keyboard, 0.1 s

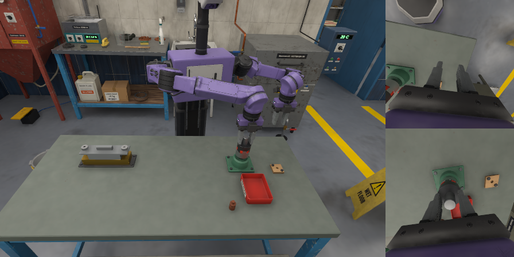R 245 571 694, 0 100 0, 100 0 6, 39. L 445 575 852, 0 100 0, 100 0 2, 34. Base. Camera 722, 2 59 80, 100 -3 0

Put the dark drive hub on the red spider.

R> a1 r9 s1 z6
